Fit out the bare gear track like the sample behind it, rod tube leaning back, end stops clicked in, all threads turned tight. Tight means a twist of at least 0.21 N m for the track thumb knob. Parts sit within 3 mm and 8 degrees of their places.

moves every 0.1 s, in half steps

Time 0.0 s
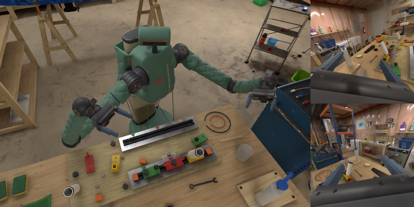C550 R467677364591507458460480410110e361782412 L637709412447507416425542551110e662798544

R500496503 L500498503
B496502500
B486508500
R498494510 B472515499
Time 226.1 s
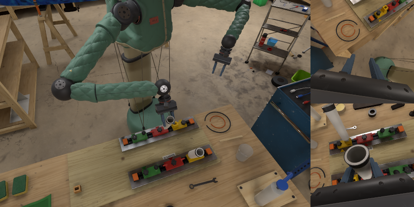C550 R520733404518583448405500468042e385680423 L602726498476587456413500549042e667672638

R579504560
R559510546e578550485
R539514531e558534491
R515508516
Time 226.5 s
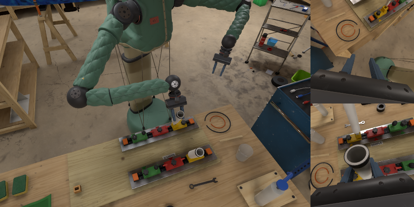C550 R533735414518583447405500468042e399690420 L602726498476586456413500549042e667672638

R504502507
hold
hold
hold
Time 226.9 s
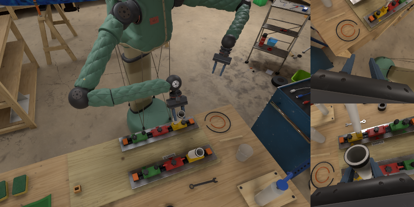C550 R534736414518583447405500467042e400691420 L602725499476586456413500549042e667672638

hold
R499502504499500501500
R499506507
R499508507
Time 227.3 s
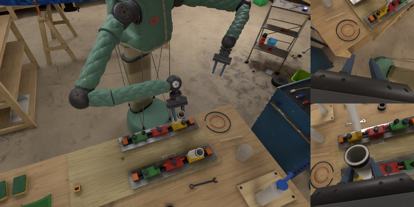C550 R534737415518583447405499467042e400692420 L602726499476586456413500549042e667672638

R499506504
R497504503
hold
hold
hold
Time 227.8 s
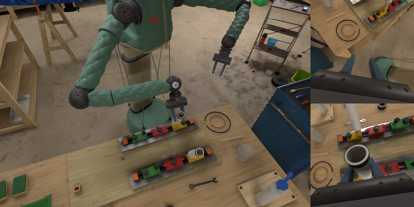C550 R534739415518583447405499467042e400692420 L602726499476586456413500549042e667672638

R500504503
R500512503
R500516503
R499514501
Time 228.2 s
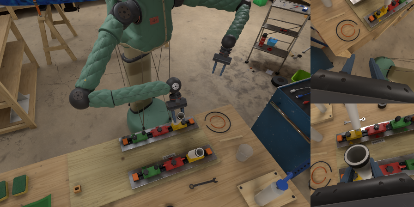C550 R534742415518583447405499467042e400693421 L602726499476586456413500549042e667672638

R499512501
R500510503
hold
hold
hold
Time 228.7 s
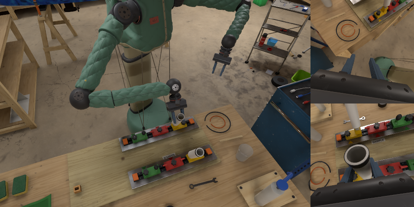C550 R534743415518583447405499467042e400694421 L602726499476586456413500549042e667672638

R499500504500500500526
hold
hold
R499500501
hold
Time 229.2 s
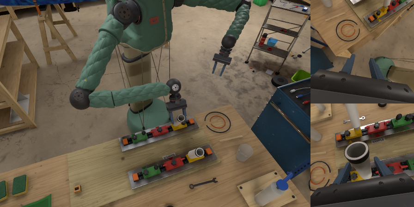C550 R534744415518583447405499467068e400694421 L602726499476586456413500549042e667672638

hold
hold
hold
R494472517500500500540
R488446534500500500540
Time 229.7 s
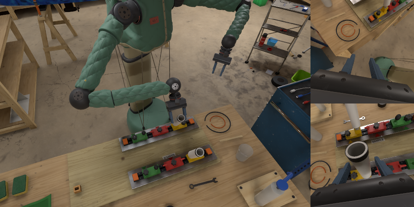C550 R533741417518583447405499467083e400694421 L602726498476586456413500549042e667672638

R481420549500500500538
R475410555e503476489
R471408553e502470487
R470414546e500472489
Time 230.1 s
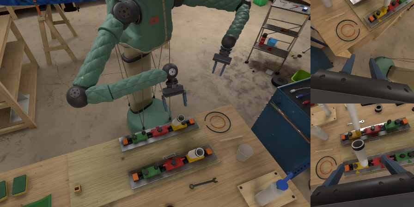C550 R528723427518583447405499467110e398688420 L602725499476586456413500549042e667672638

R474432537
R480452525
R489472514
hold
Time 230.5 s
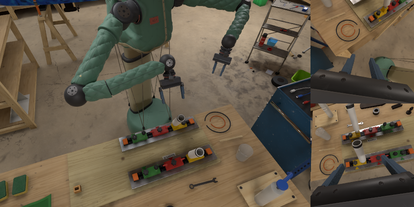C550 R525715431518583447405499467110e397685419 L602726499476586456413500549042e667672638

hold
hold
hold
hold
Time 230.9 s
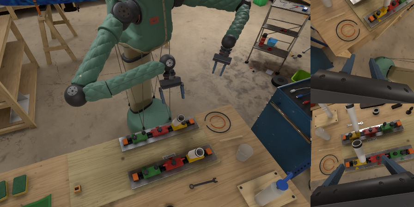C550 R525715431517583447405499467110e397685419 L602726499476586456413500549042e667672638

hold
hold
hold
hold
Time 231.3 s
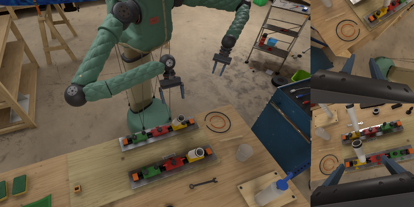C550 R525715431517583447405499467110e397685419 L602726499476586456413500549042e667672638

done
